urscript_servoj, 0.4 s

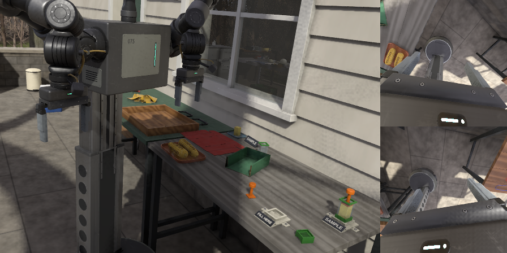R joints -16 119 9 120 -68 19 130, 370 -515 404, 0 0 -100, 0 -100 0, 110. L joints 138 -7 -123 116 -36 27 -147, 387 -9 420, 0 0 -100, 0 -100 0, 110. Torso joints 921. Base. Camera 1113 -1009 724, -55 78 -31, 80 60 9
servoj([-0.2770, 2.0799, 0.1518, 2.0964, -1.1797, 0.3403, 2.2757]) # right
rq_move(0) # right
servoj([2.4004, -0.1227, -2.1422, 2.0292, -0.6247, 0.4796, -2.5706]) # left
rq_move(0) # left
set_torso([0.921])
set_base([0.000, 0.000, 0.0000])

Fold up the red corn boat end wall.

servoj([-0.2781, 2.0819, 0.1537, 2.0972, -1.1793, 0.3406, 2.2783]) # right
servoj([2.4009, -0.1208, -2.1420, 2.0323, -0.6244, 0.4779, -2.5701]) # left
set_base([0.055, 0.007, 0.2489])
